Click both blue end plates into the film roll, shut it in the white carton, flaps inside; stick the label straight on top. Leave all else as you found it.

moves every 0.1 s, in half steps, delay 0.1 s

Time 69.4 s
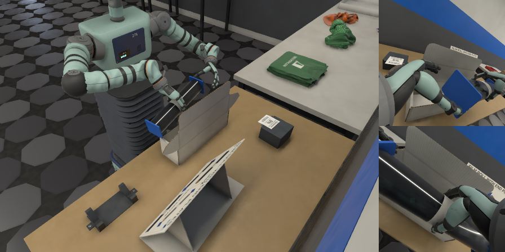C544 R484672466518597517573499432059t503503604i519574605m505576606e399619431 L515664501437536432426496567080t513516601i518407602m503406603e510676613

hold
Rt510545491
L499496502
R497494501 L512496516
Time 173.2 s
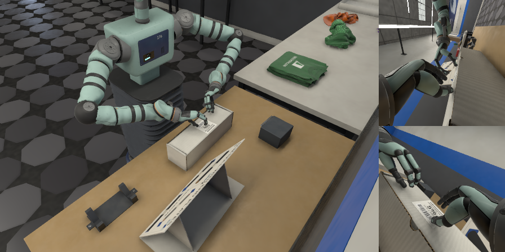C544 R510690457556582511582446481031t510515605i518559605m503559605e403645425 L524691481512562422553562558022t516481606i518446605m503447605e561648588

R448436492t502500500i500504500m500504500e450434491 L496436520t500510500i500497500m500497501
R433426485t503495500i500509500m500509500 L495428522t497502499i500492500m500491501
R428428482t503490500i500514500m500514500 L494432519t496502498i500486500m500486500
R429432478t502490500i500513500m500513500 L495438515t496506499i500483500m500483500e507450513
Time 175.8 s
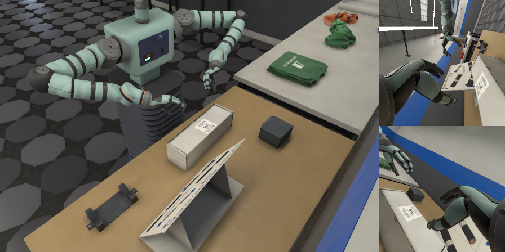C544 R483663448556582511582446481057t513504605i518574606m503575605e372615431 L523666488512562422553562558058t513496605i518426606m503425606e564627595

hold
hold
hold
hold
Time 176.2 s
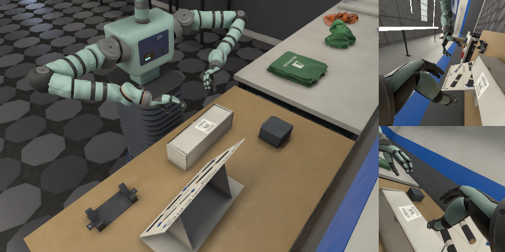C544 R483663448556582511582446481057t513504605i518574606m503575605e372615431 L523666488512562422553562558058t513496605i518426606m503425606e564627595

done
